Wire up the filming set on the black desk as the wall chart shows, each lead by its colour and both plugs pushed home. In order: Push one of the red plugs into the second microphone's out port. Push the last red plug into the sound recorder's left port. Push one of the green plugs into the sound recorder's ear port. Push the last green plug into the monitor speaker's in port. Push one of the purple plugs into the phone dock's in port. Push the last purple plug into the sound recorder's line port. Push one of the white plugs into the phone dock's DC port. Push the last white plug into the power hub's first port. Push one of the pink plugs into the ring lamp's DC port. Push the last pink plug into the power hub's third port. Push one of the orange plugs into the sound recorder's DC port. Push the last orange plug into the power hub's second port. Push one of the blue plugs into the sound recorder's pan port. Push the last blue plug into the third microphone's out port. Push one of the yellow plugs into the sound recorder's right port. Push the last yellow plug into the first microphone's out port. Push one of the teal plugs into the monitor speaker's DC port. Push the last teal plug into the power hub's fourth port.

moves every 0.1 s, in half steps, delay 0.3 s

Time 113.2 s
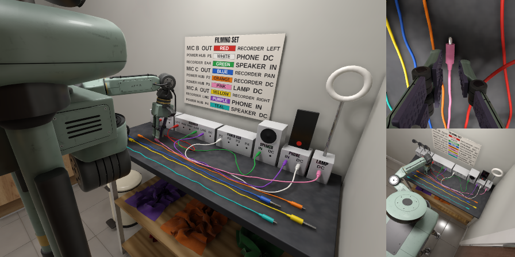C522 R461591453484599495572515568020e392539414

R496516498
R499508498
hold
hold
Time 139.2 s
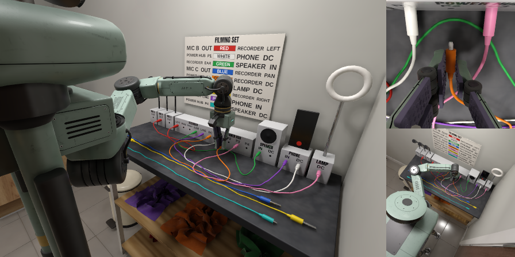C522 R531589424506600508579500438010e439538432

R513500516
R509500514
R510500512
R513500516
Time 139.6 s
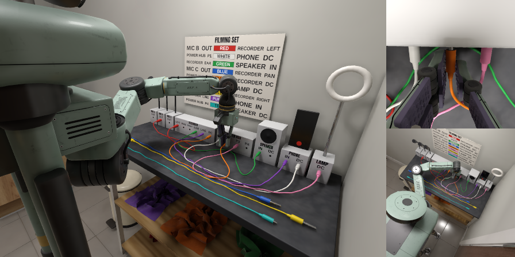C522 R536589430506600508579500439010e443538432

R514500517
R513500516
hold
R503500503
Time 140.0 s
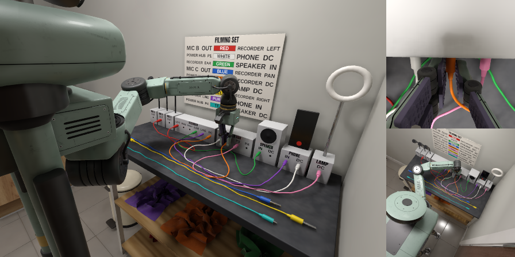C522 R538589432505600507579500439010e445539433

R499500498
R497500497
hold
hold
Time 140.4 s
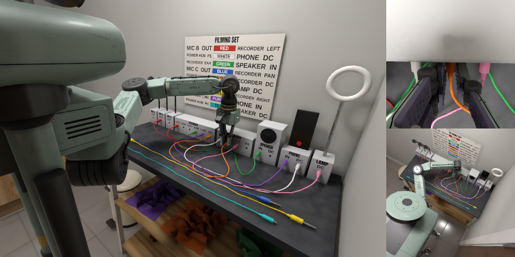C522 R538589433505600507579500439010e445539433

R499500498500500500510
hold
hold
hold
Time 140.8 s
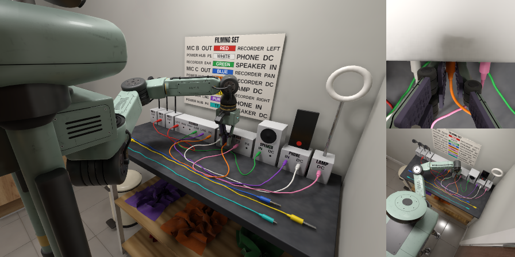C522 R538589432506599508579500439010e445539433

R498490494
R494476487
R498464468500508500500e499476493
R511460440500520500500e514474491
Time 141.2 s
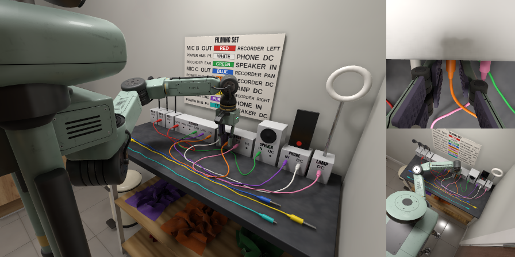C522 R538589432506599508579500439021e444539433

R520464422500532500500e528480493
R521474421500536500500
R518486436500536500500
R516496443498538501500
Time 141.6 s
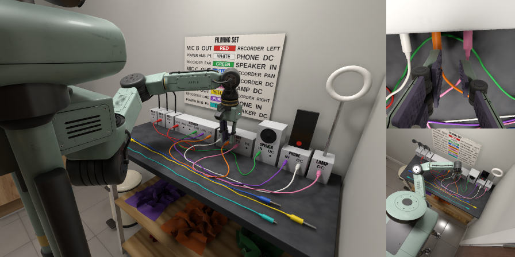C522 R539581423507599507573500432021e445535431

R514500450498538501500
R510502456500538500500
R510502456499538498500e518506501
R512504454499538498500
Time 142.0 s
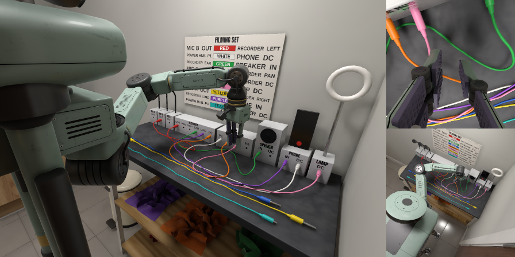C522 R542579411508599506555500416021e451534431

R510504456500536500500
R510502456500536500500
R510502456500538500500
R511502453500538500500
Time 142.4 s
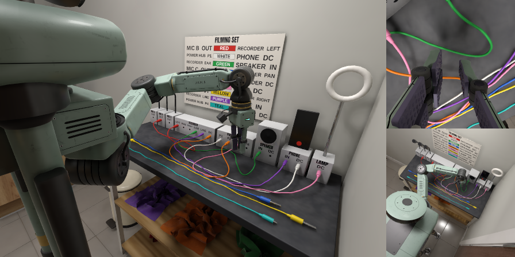C522 R544579401510599503530500405021e455536431

R512502454500538500500e527504496
R510502456500536500500
R512504454500538500500
R511502453500538500500
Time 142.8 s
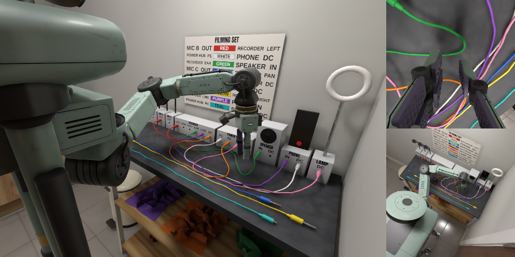C522 R547580391510599500500500400021e461538431

R509504454499538498500
R509504454499538498500
R513510449500538500500e538506490
R515520439500536500500e546506486
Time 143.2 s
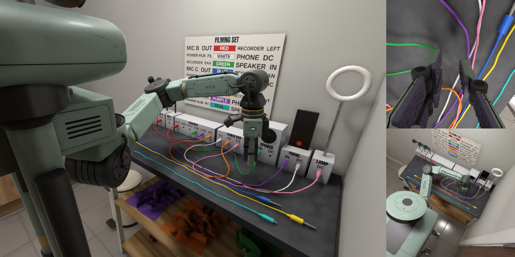C522 R549580381510599498473500404021e468540430

R516532433498532501500e550514485
R514540435498526501500e551520484
R513534449500518500500e538516487
R508522465499510498500e524510491
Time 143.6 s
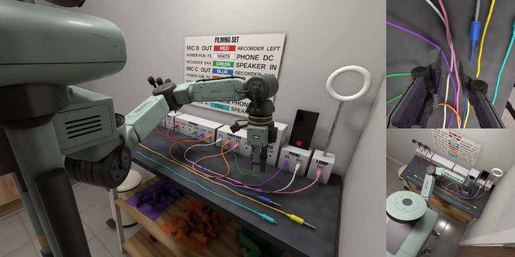C522 R551582371509599495451500413021e476542428

R503510485499504498500
R499504496
hold
R500500500500500500500
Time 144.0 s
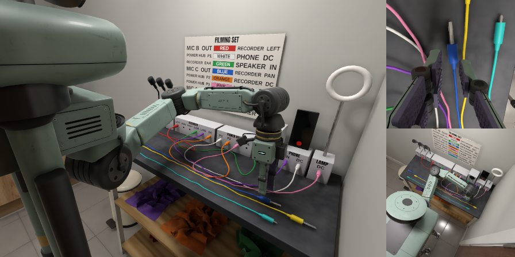C522 R554589360508599494439500421021e484545425

hold
R500502500498498501500
R500504503495494504500
R498506504492490506500
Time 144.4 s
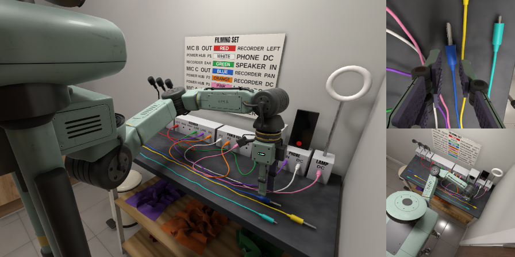C522 R554590360508599493438500421021e485545425

R498508504489486509500
R498516501489486506500
R499526498493492503500
R499530496
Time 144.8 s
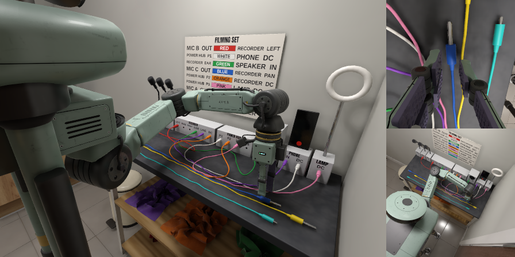C522 R554591360506599490442495418021e484546426

R502526496
R500516497
hold
hold
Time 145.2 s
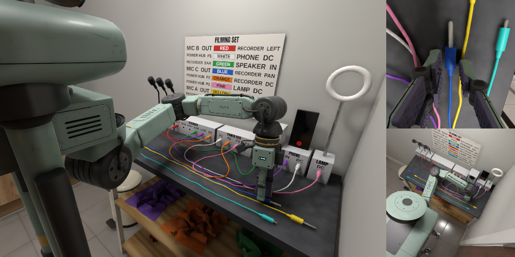C522 R554596360504599485447489416021e484550427

R500504500500500500479
hold
hold
R499502498498500501500
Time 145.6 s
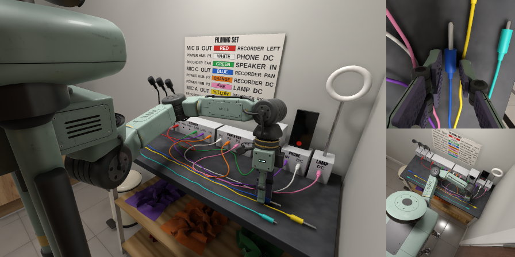C522 R554597360504599486447490416021e484551427

hold
hold
hold
hold
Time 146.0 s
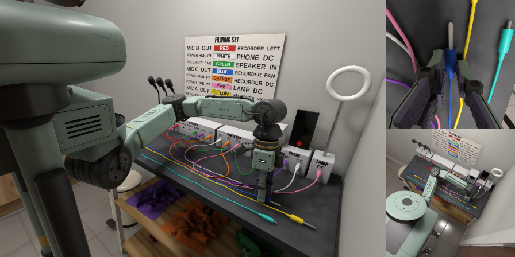C522 R554597360504599486447490416013e484551427

R500484503
R498464507500496500500e492474499
R495448517503486500500
R490442523503476500500
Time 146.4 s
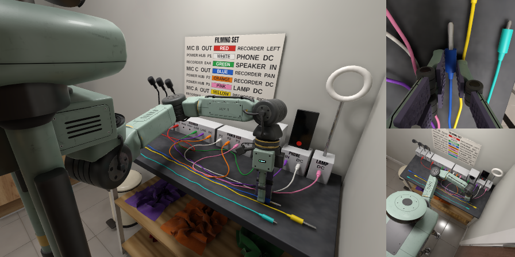C522 R554597360503599485447489416013e484551427

R487444528501468502500
R487452531501462502500
R487456531503460500500
R488458530503464500500e469460500
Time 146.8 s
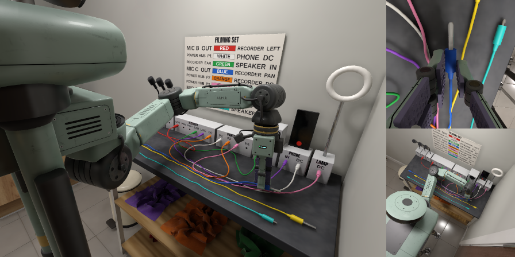C522 R553588363505599487455490411013e481545427

R487458528504464502500
R484460531504462502500
R473462540503462500500
R456464551503464500500
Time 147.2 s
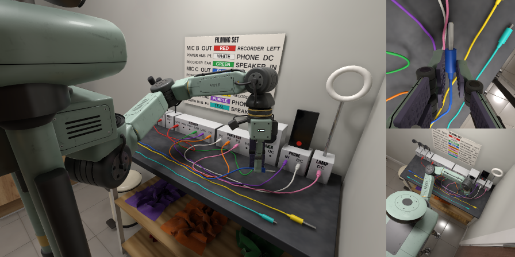C522 R549577370508599491484492402013e474538428

R438470560501466502500e416482511
R423478564501470502500e402488510
R417484569503474503500e397498509
R413488570503476503500
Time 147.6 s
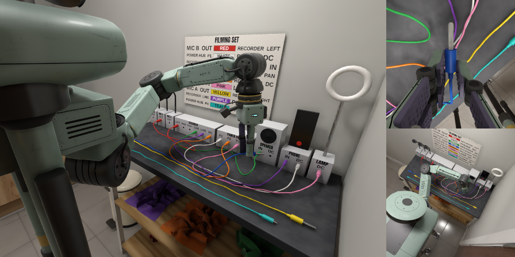C522 R542569379510599495511494401013e465532428

R414490569501476502500
R414492569501476502500
R417496572503478503500e402516490
R419500578503478503500e402512481
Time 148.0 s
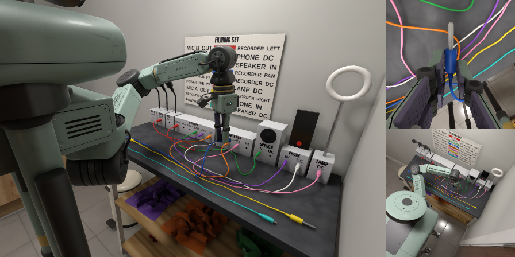C522 R525565393510599498530495405013e443531430

R428508579501478502500e402496468
R431516584503476500500e408500466
R437524587504478502500e427514474
R446532590503480500500e437512473
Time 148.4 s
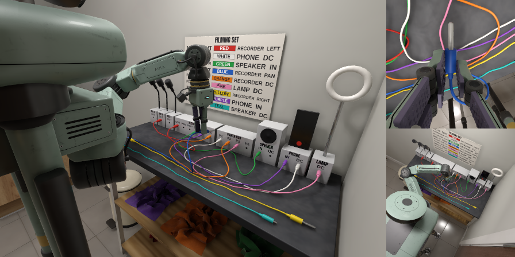C522 R508565409510600501546496411013e422535428

R452538593503480500500e445500470
R457542594503480500500e458504477
R462546593504480502500e471520490
R463548594504480502500e479526496
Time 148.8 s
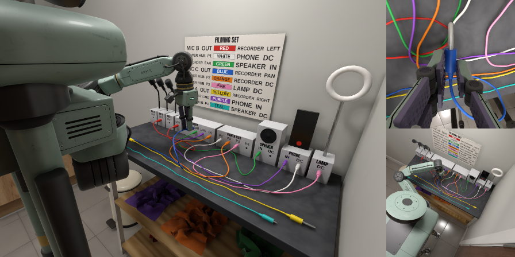C522 R495570427509600503559497420013e405537422

R463548594503480500500e483528498
R460546591503482500500e486526499
R463542581503484500500e489524499
R468534565503488500500e492518499
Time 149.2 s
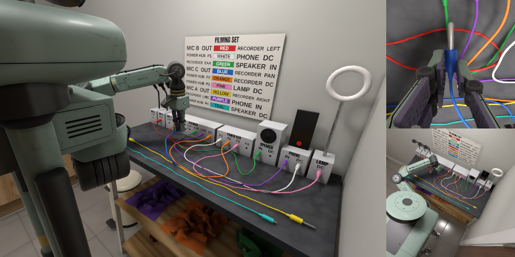C522 R486580447507600506570499429013e398540419

R477522542503492500500
R488512523
R496504511
hold
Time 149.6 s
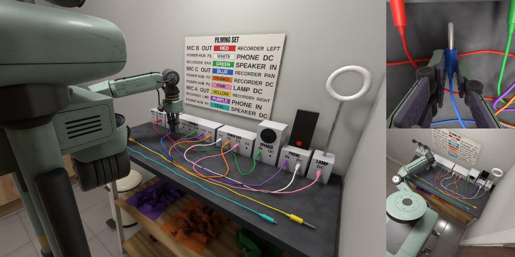C522 R479588462507600507578499437013e396545419

hold
hold
hold
R509500511500498500500
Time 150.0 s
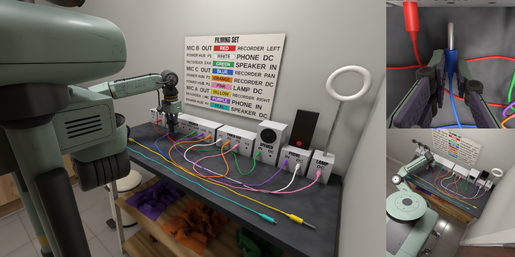C522 R478589464507599508578500438013e395546419

R516500520
R518500522
R514500514
R513498516
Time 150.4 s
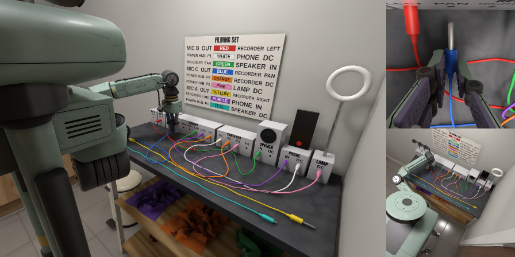C522 R479589466507599508579500438013e396546419

R515500519
R518500522
R518500522
R520500525e520494509
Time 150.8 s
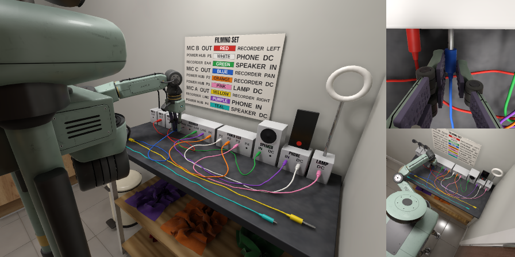C522 R481589469506599508579500438013e400546422

R520500525
R516502520
hold
R503500503
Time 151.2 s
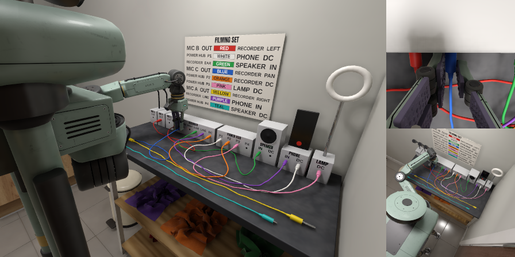C522 R484589472506600507579500438013e404546424

R497500497
R496500495
hold
hold
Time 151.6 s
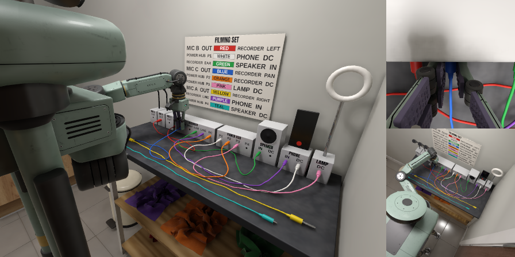C522 R485589474506600507579500438013e406546425

R497500497500500500510
R497500497500500500509
hold
hold
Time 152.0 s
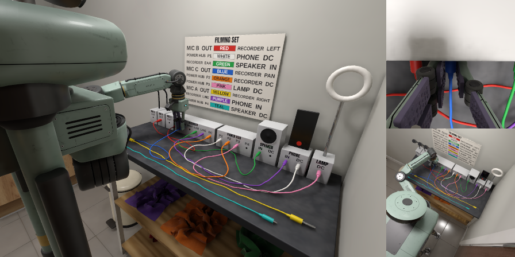C522 R485589474507599508579500438013e405546424

R497492497
R491476492500498500500
R470464491500492500500
R439460495500480500500e460476470
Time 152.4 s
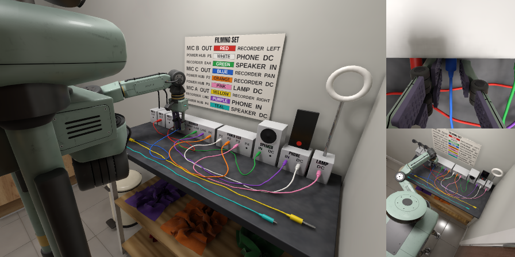C522 R485589473507599508579500438022e404546424

R419464501500470500500e451474462
R420472503500464500500
R434486502498462501500
R446496500498462501500
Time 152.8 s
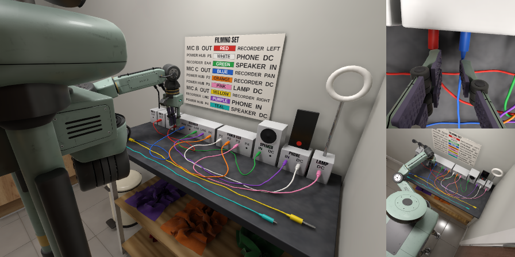C522 R479583472506599509583500444022e400543421

R453500496500462500500
R456502497500464500500
R459502497500464500500e480488478
R459504497498462501500
